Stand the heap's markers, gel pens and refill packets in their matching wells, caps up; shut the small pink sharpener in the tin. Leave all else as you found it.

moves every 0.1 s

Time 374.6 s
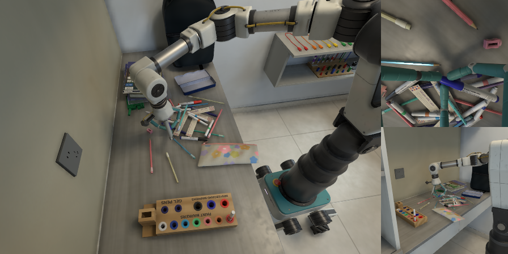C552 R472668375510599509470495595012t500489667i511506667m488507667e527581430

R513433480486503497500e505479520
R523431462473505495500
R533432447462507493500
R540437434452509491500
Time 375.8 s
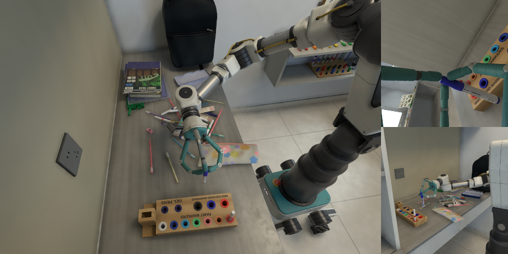C552 R506631304522517404506598518012t500489667i511506667m488507667e552619440

R520511450483503495500t500501500i496500499m504498498
R512507468
R507504480497501499500
Ri497499498
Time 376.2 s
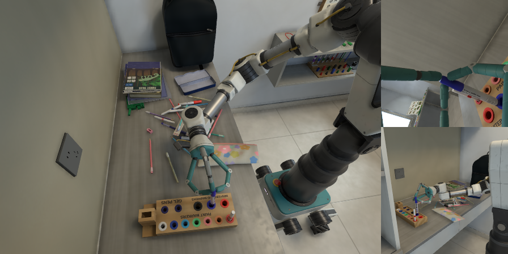C552 R511634290520501402510599503012t500489667i510506667m488507667e557631429

Rm504499498
hold
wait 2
R501499499
R500500499
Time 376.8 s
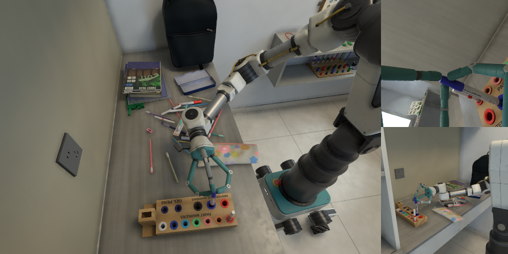C552 R511634290520501402511599503012t500489667i511506667m488507667e556631428

R500501498
R499502498
R499503498
R499504499
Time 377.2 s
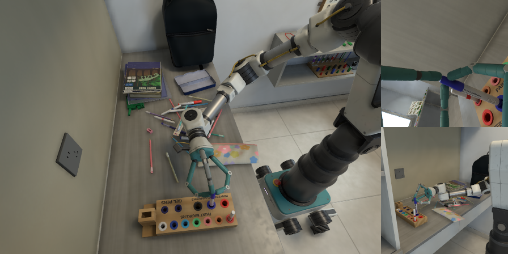C552 R511635290520501402511599503012t500489667i511506667m488507667e556631427

R500505499
R501506499
R502506499
R502506499
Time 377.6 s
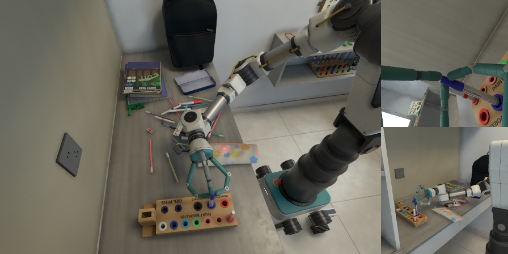C552 R511637289520501402511599503012t500489667i511506667m488507667e557632427

R501506499i498499499m503499498
Rt500501500i499500500m501499500
Rt500499500i500501500m499500500
Rt500498500i501501500m499501500
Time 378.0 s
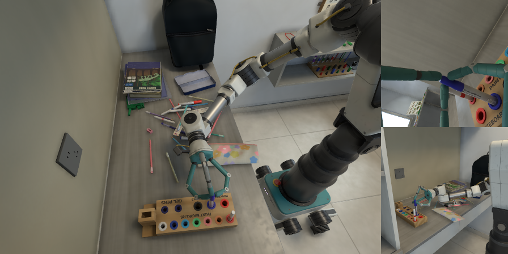C552 R510639289520501402511599503013t500488667i511506667m487507667e557633426

Rt500497500i502501500m499501500
Rt500497500i502501500m498501500
Rt500496500i503502500m497502500
Rt500496500i503502500m498501500
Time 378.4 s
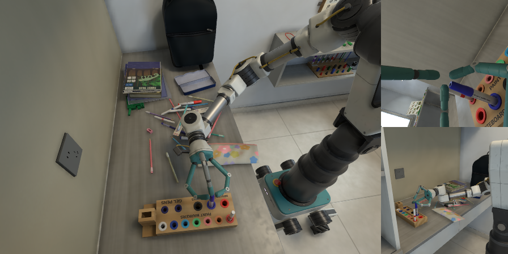C552 R510639289520501402511599503021t500483667i514508667m484509667e557633426

hold
hold
R501499500
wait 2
R501498503
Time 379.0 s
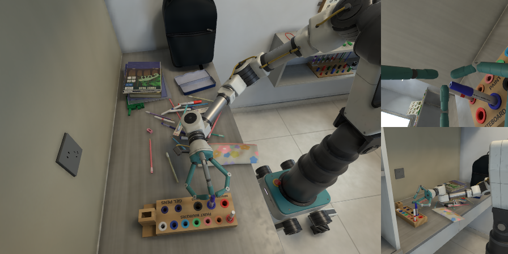C552 R510639289520501402511599503024t500482667i516509667m484509667e557632426

R500497508
R498495516
R496494523
R495493530502500498500
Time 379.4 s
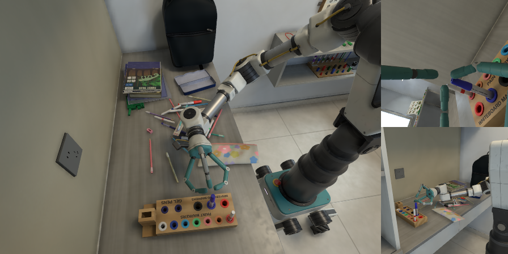C552 R510638294520501402510599503024t500482667i516509667m484509667e558631429

R495492536504500495500
R495492542509501489500
R496493549515502482500t500499500i501501500m499501500e496462547
R498493559523504473500
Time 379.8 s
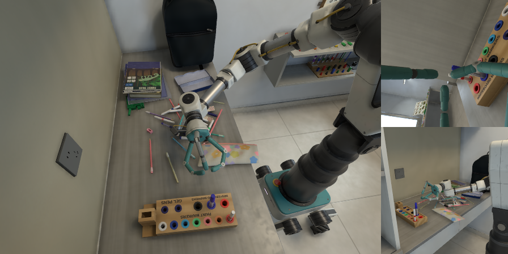C552 R508636309519509402525596514025t500481667i516510667m484510667e558625441

R498494569529506466500
R498493577532510461500
R498493581534514459500
R498493583535518458500
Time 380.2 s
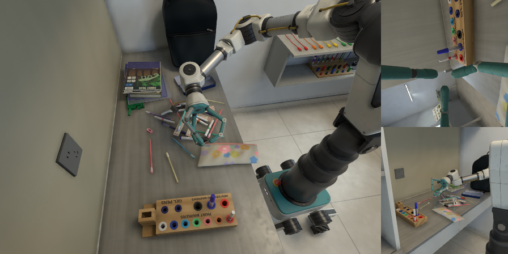C552 R507636331518532407559572536026t500481667i517510668m483510667e559602461

R498493583536522459500
R498494583535526461500
R498494582535529463500
R498494583535532465500
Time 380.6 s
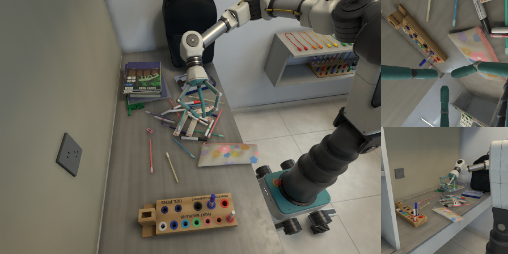C552 R506636360515558420592522533026t500481667i517510668m483510667e565582473

R498494584535535466500
R498497585535540469500
R498502586534543472500
R498516585533545476500
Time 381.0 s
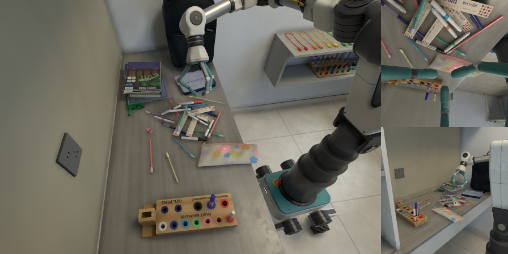C552 R506638393510583445596478484026t500481667i517510668m483510667e574571479

R498530581531546480500
R499544572528542484500
R499551560523536489500
R500554543517526493500
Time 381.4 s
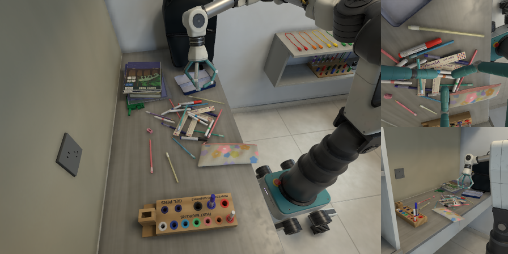C552 R505653418506594468572474436026t500481667i517510668m483510667e579568482

R500553528512518496500
R501542514
R501529506
R501514502
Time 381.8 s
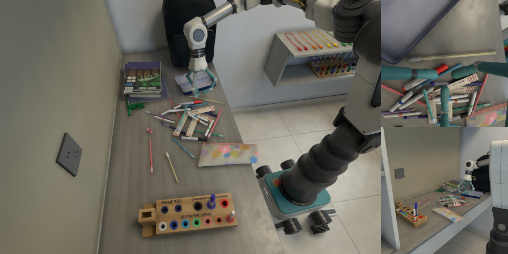C552 R505666424505597474564477426026t500481667i517510668m483510667e578570481

hold
hold
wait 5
R501498498
hold
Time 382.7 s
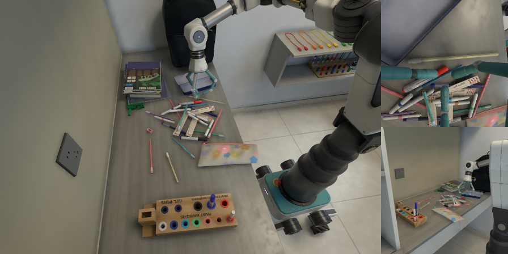C552 R505667424505597475564477427026t500481667i517510668m483510667e578570481

hold
hold
R501501499
R501505498500501500500
R501511497
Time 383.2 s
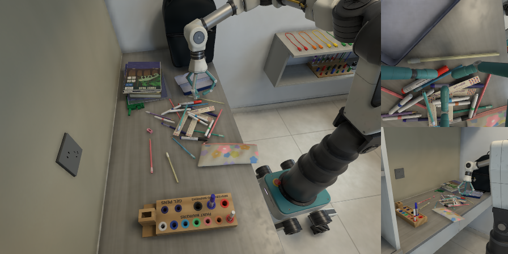C552 R505668424505597474564477426026t500481667i517510668m483510667e577571481

R502516495
R502520494
R502521494
R502517495e493505496
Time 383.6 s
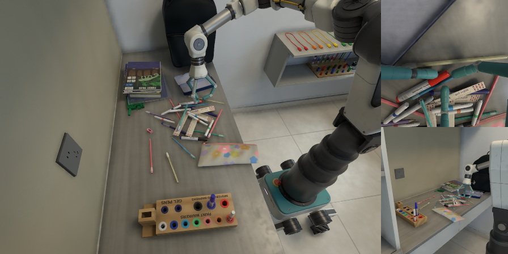C552 R505674423505597474563477426026t500481667i517510668m483510667e576573480

R502512496e494501497
R501505497e496500498
hold
hold
Rt500502500i498498500m502498500
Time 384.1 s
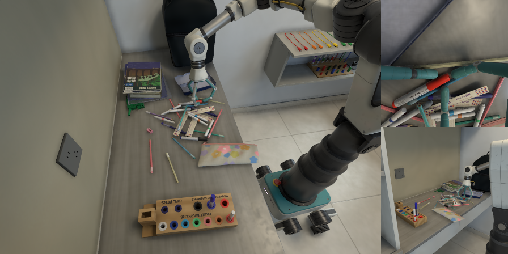C552 R505678422505597474563477426026t500481667i517510668m483510667e574573479

Rt500504500i496497500m504497500
Rt500505500i496497500
Rt500505500i496498500m504498500
Rt500504500i496498500m504498500
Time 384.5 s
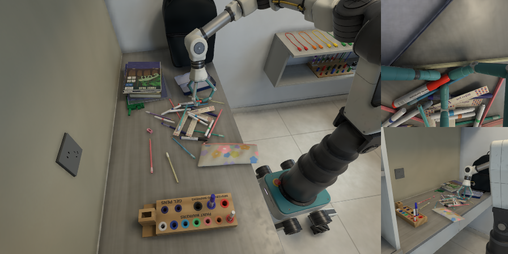C552 R505678422505597474563477426015t500486667i512507668m487507667e574573479

Rt500505500i496498500m504498500
Rt500501499i498499499m502499499
Rt500502498i496498497m504497497
hold
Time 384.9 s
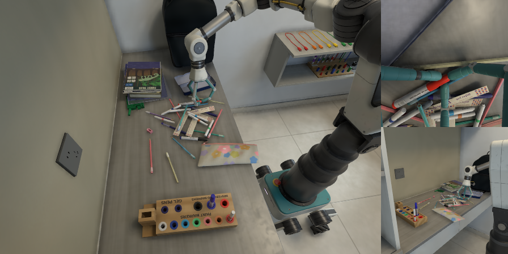C552 R505678422505597474563477426013t500488667i511507668m488507668e574573479

Ri497498498
hold
hold
hold
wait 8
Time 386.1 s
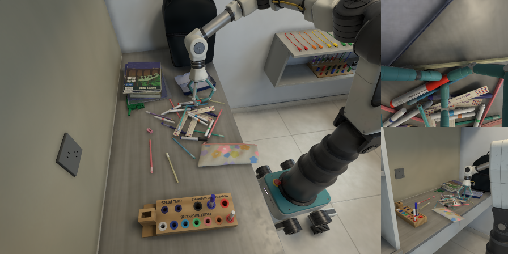C552 R505678422505597474563477426012t500488667i510506667m489507667e574573479

hold
hold
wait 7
R501496499i499498499m503496497
R501492499
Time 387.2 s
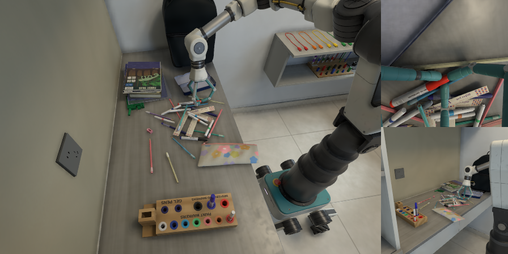C552 R505678422505597474563477426012t500488667i510506667m489507667e574573479

R501486499t500501499i499499499m502497497
R502482499m502497498
R502482499
R502485499
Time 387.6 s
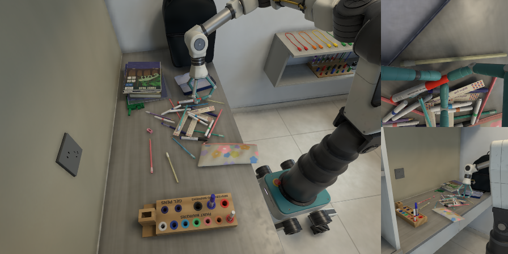C552 R505673422505597475563477426012t500487667i510506667m488506667e576572480

R501490499i500500501m502498499
R500494499
hold
hold
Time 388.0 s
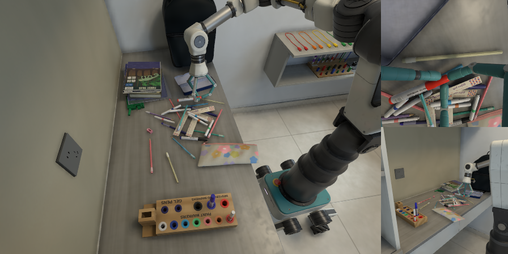C552 R505671422505597475563477426013t500487667i511506667m488506667e576571480

hold
R501494499
R501488499
R501473499
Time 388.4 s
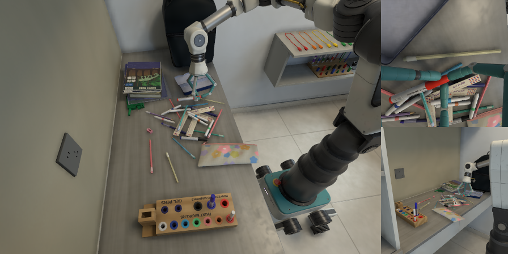C552 R505669422505597474563477426013t500487667i511506668m488506667e576571480

R502459498500501501500
R503447495499502503500i500499499
R505442490498504506500
R509442482494504515500
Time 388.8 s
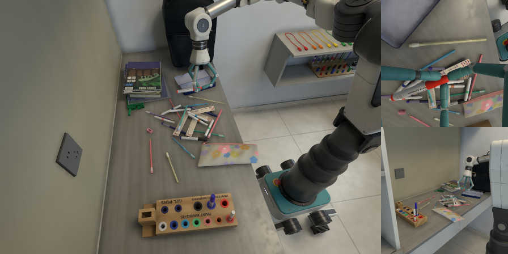C552 R505653420500596473562479425013t500487667i511506667m488506667e580566482

R513445471490505523500
R517448458484507526500
R519454446479511524500
R519467435472516516500e541485507
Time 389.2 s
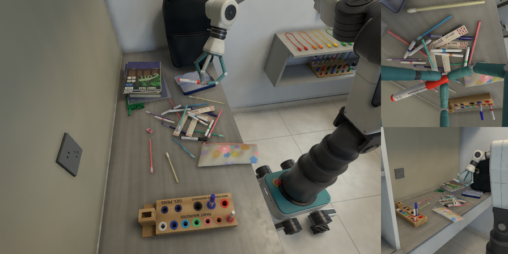C552 R508636405471587459560483422013t500487667i511506667m488506667e597557487

R519480428467519508500
R519491424462522500500
R519498423460523494500
R519502424459523488500
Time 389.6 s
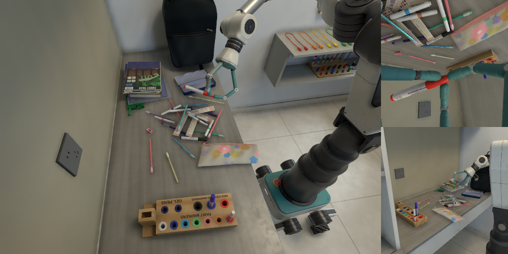C552 R512632383458568439544456421013t500487667i511506667m488506667e601556487

R518503425458523485500
R517503426458523482500
R517503426458523480500
R517502425457522477500
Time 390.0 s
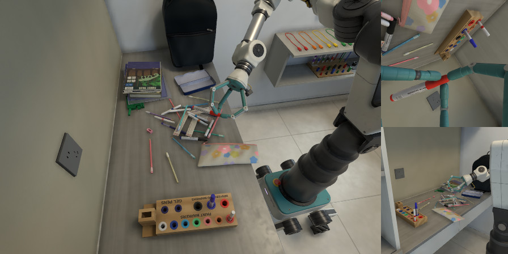C552 R517632356449540424509415449013t500487667i511506667m488506667e590565485

R517500426457521476500
R517499429457521474500
R517500432458521473500
R516501435459521473500e459585445
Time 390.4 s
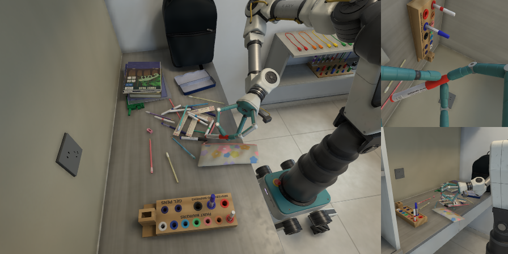C552 R521631332439518423475403497013t500487667i511506667m488506667e570587475

R515502438461521473500e469588437
R515501441464520474500e480586430
R514500443466520475500e492585424
R509501445471522479500e502583415
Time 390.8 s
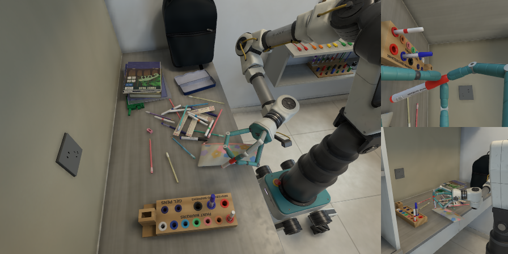C552 R524631313426507433454422543013t500487667i511506667m488506667e561617452

R504501447476524483500e511577408
R498503452482521488500e513560417
R492504459486515493500e510539434
R486506468491509497500e503519458
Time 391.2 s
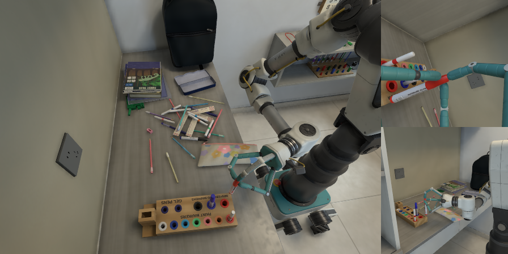C552 R521633299414505449457440568013t500487667i511506667m488506667e564638424

R482506477494504499500e497507476
R484504485
R488503491
hold
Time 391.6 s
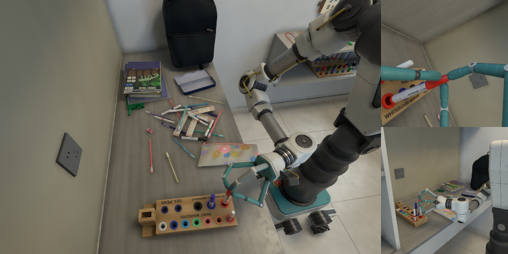C552 R516634295413503451458443571013t500487667i511506667m488506667e563640417

hold
hold
R501499499
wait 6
R502500500
R503501500
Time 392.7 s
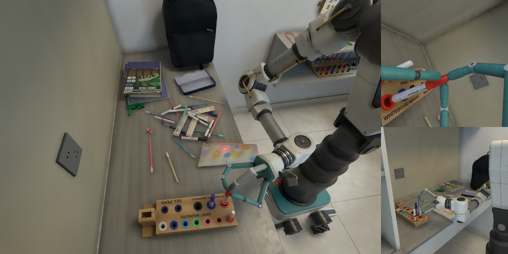C552 R515634294413503451458443571013t500487667i511506667m488506667e563640417

R503502500
R503502500
R503502500
R502504500
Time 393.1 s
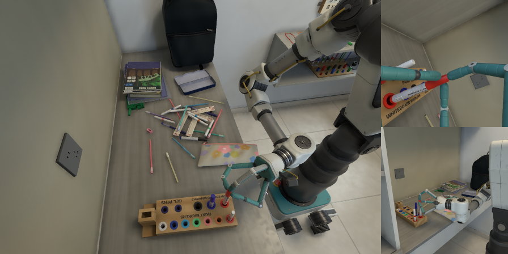C552 R516635294413503451458443571013t500487667i511506667m488506667e563641417

R502505500
R501506499
R501506499
R501506499
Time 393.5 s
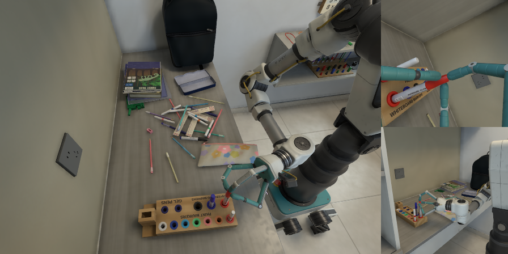C552 R516637295413503451458443571013t500487667i511506667m488506667e564641417

R501506500
R501506500
R501506500
R501506499
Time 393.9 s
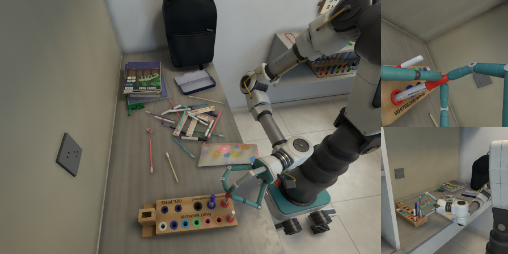C552 R516640295413503451458443571013t500487667i511506667m488506667e565641418

R501506499e498499501
R501506499e498498501
R501505499
R501506499
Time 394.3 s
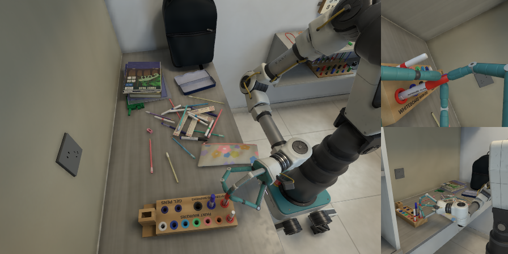C552 R516642295413503451458443571013t500487667i511506667m488506667e564641418

R502505500t500501500m501499499
Rt500499500m501500500
Ri501501500m499500500
Rt500498500i502501500m498501500
